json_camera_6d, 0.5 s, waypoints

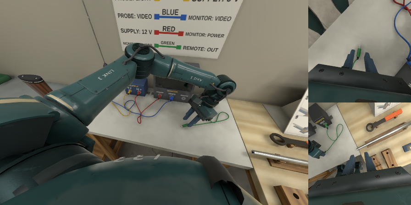R 393 72 219, 15 44 89, 90 32 -31, 29. L 160 88 484, -40 72 57, -30 -69 66, 30. Base. Head 26 46. Camera 1297, 0 -70 -72
{"right": {"position": [0.393, 0.072, 0.219], "rotation": [0.417, -0.842, 0.343, 0.897, 0.319, -0.307], "gripper": 0.029}, "left": {"position": [0.160, 0.088, 0.484], "rotation": [-0.867, -0.092, -0.490, -0.299, -0.692, 0.658], "gripper": 0.030}, "base": [0.000, 0.000, 0.000], "head": [0.459, 0.800]}

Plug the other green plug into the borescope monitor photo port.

{"right": {"position": [0.393, 0.073, 0.219], "rotation": [0.417, -0.842, 0.343, 0.897, 0.319, -0.307], "gripper": 0.029}, "left": {"position": [0.157, 0.107, 0.501], "rotation": [-0.861, -0.080, -0.503, -0.321, -0.681, 0.658], "gripper": 0.030}, "base": [0.000, 0.000, 0.000], "head": [0.459, 0.800]}
